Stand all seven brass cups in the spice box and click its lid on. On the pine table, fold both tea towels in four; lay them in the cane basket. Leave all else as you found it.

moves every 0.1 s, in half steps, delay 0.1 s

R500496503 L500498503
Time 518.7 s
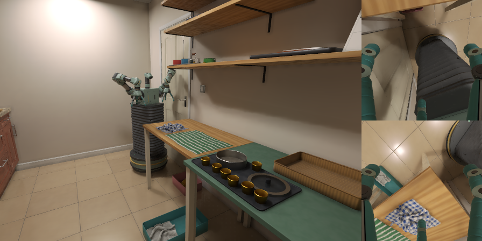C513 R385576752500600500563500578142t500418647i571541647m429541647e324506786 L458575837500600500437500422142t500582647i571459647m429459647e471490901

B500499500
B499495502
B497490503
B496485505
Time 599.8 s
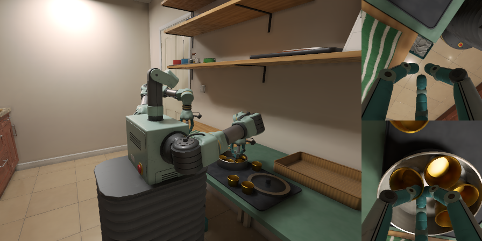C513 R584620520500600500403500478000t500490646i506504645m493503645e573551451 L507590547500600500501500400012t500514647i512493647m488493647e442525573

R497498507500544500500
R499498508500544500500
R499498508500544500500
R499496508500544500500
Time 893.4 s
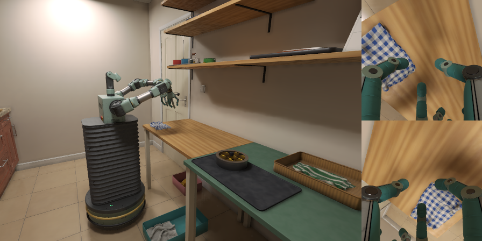C513 R484575719530594517419535453051t500467647i529516646m471517646e458526639 L464575752530594518581465547050t500533647i529483647m471483646e381522767

hold
hold
hold
hold
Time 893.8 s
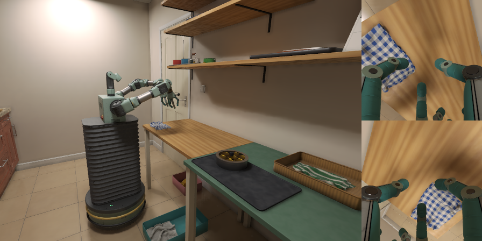C513 R484575719530594517419534453051t500467647i529516646m471517646e458526639 L464575752530594518581465547050t500533647i529483647m471483646e381522767

hold
hold
R489502498499500502500 L489502498499500502500
R479508497 L480508498
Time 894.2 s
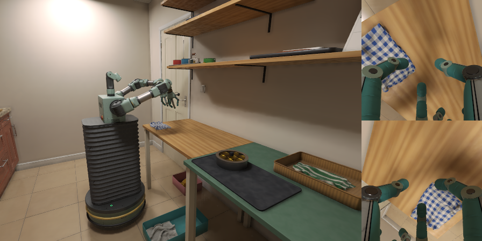C513 R484575719530594517419534453051t500467647i529516646m471517646e458526639 L464575752530594518581465547050t500533647i529483647m471483646e380522767

R467516497498500503500 L467516497497500505500
R457524498497500505500 L457524498496500507500
R445534499495500509500 L445532499495500509500
R436540498494500510500 L436540498494500510500
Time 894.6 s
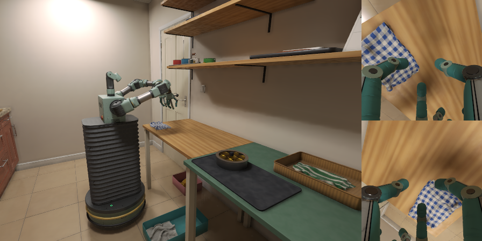C513 R478578719528595516418532452051t500467647i529516646m471517646e459527639 L459578752527595516582468548050t500533647i529483647m471483646e377524771

R432546498495500513500 L434546499494500510500
R432548498495500513500 L432548498493500512500
R434552499495500513500 L434550499495502513500
R436552500493502512500 L436552498495502513500
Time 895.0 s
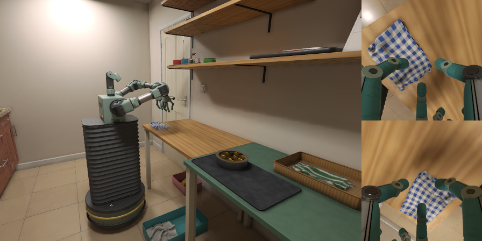C513 R467587719521597512416524451051t500467647i529516646m471517646e459531641 L448587752521597512584475549050t500533647i529483647m471483646e371527777

R436554498493502512500 L438554499493500512500
R438554499494500510500 L441554498493500512500
R441556498496500511500 L443556499493500512500
R444556498493500512500 L445558499493502512500
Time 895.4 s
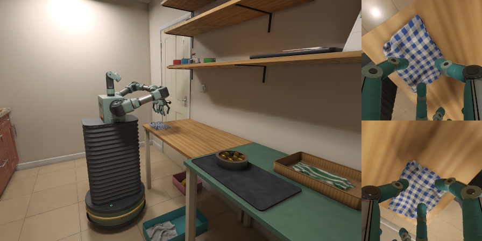C513 R456597719514599508414517451051t500467647i529516646m471517646e460536645 L437597752514599509586483549050t500533647i529483647m471483646e367532782

R444560498492500514500 L447558500493500512500
R446560497492500514500 L448560498492502514500
R453558498493502512500 L454556499493500512500
R460552498494502510500 L460554498494502510500
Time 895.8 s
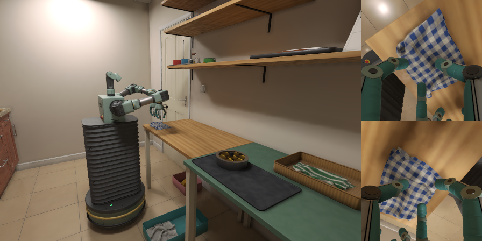C513 R446607719506600504413508451051t500467647i529516646m471517646e461544649 L428607752507600504587492549050t500533647i529483647m471483646e364538786

R466544499495502509500 L467544497495500509500
R471538497496500507500 L473538498496500507500
R479530497497500505500 L480528498497500505500
R485520498498500503500 L485520498497500505500
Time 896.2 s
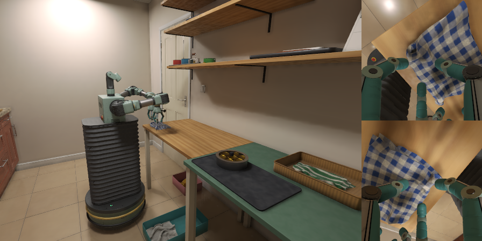C513 R440615719501600501413502451051t500467647i529516646m471517646e460549652 L422616752502600501587498549050t500533647i529483647m471483646e362543788

R490510497 L492510498
R495504497
hold
hold
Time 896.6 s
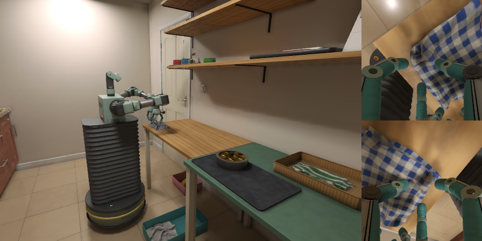C513 R439618719500600500413500451051t500467647i529516646m471517646e460550652 L421618752500600500587500549050t500533647i529483647m471483646e362544788

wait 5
R499506497 L500506496
R499516497 L500516496
R499528497 L500526496
R499532497 L500532496
